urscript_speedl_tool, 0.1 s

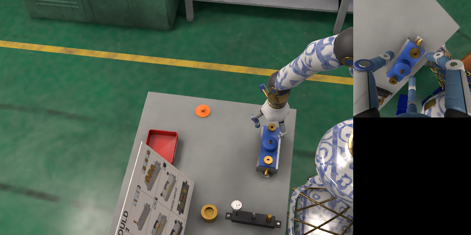R 207 1447 836, 0 100 0, 99 0 -11, 74, tips 0 -51 147, 37 21 147, -36 21 147. Base. Camera 1558, -7 85 52, 100 9 0

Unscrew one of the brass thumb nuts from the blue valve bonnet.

speedl(in_tool([0.029, 0.000, 0.030, -0.05, -0.01, 0.15]), a=5)
rq_move(158)
set_thumb([0.000, 0.036, 0.000])
set_index([-0.031, -0.017, 0.000])
set_middle([0.029, -0.017, 0.000])
set_base([0.000, 0.000, 0.00])
